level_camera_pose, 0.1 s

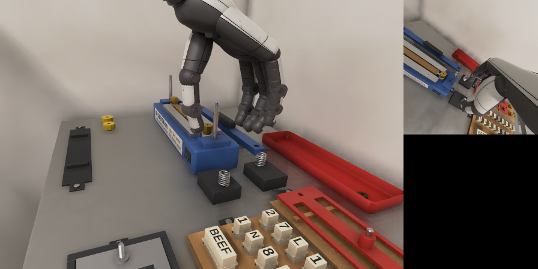R 40 134 402, -1 100 0, 91 1 42, 66, tips 21 23 176, 30 110 178, 6 111 178, -18 112 173, -39 115 155. Base. Camera 266, 2 38 93, 100 -5 0
R510534351499600500591501542066t500500500i500500500m500500500r500500500l500500500 B500500500

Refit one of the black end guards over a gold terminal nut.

R510542350500600500591500542068t500498500i500501500
